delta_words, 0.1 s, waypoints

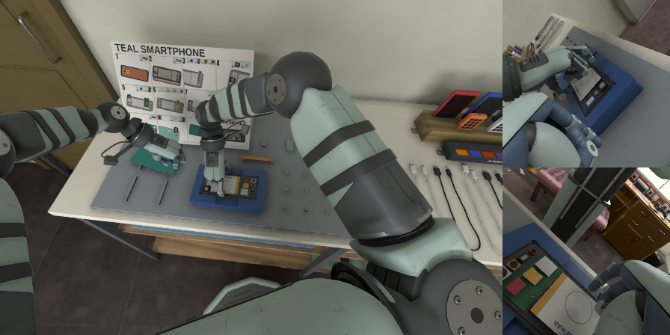R -74 574 312, 16 99 -1, -11 1 -99, 36, tips 12 6 95, 13 73 95, 6 37 61, -8 34 54. L -218 544 348, 1 100 0, -100 1 8, 0, tips 18 -37 67, 15 -40 104, 5 -36 63, -8 -34 56. Base. Head -18 57. Camera 629, 0 84 54, 100 0 0

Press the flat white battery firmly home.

R up 3 tipaway 0 open 1t500501500i500498500m500500500r500500500 L left 1 tipaway 0t500500500i499499501m500500500r500500500 E501500
